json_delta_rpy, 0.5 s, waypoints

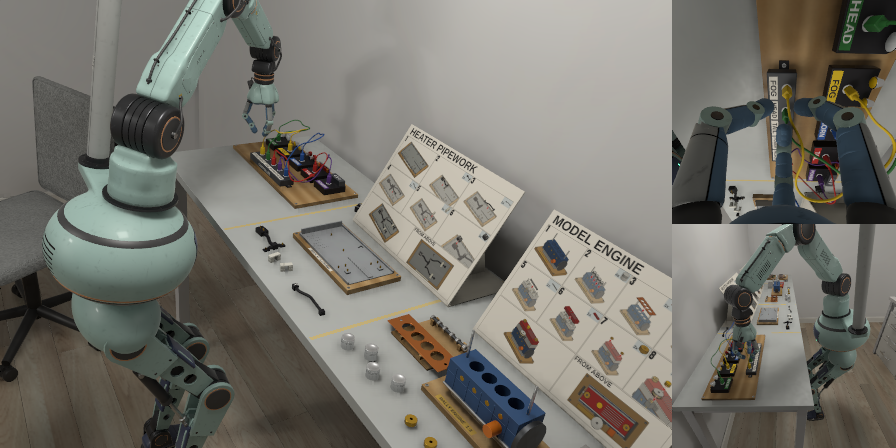R 409 361 114, -1 0 -100, 87 -49 0, 26, tips 0 -21 146, 18 10 146, -18 10 147. Base. Camera -364 -1293 807, 48 73 -48, 86 -50 9

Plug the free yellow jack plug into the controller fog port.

{"arm": {"position": {"x": -8.6, "y": 5.0, "z": 50.0}, "rotation": {"roll": 6.4, "pitch": -8.0, "yaw": -0.4}, "thumb": {"thumb_x": 0.0, "thumb_y": -0.1, "thumb_z": 0.0}, "index": {"index_x": 0.8, "index_y": 0.7, "index_z": -0.3}, "middle": {"middle_x": -0.8, "middle_y": 0.2, "middle_z": -0.2}}, "base": {"forward": 0.1, "left": 0.0, "turn_left": 0.0}}
